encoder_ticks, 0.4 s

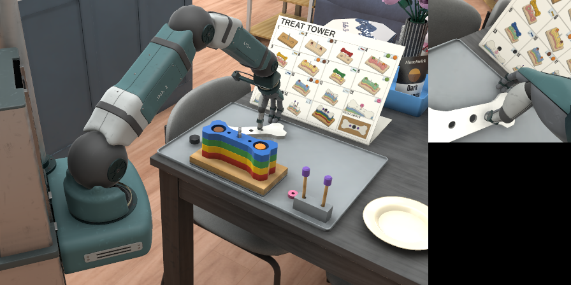R joints -32 51 76 27 0, 613 368 28, -17 -10 -98, 83 52 -19, 59, tips 15 10 125, 24 83 126, 7 84 125. Torso joints 518. Base. Camera -29 -864 834, 30 79 -54, 94 -35 2
1680,2624,2916,2358,2052,59,15,10,125,24,83,126,7,84,125,518,0,0,2048

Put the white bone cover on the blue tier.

1725,2574,3013,2310,2052,58,15,10,124,24,83,126,7,84,125,518,0,0,2048
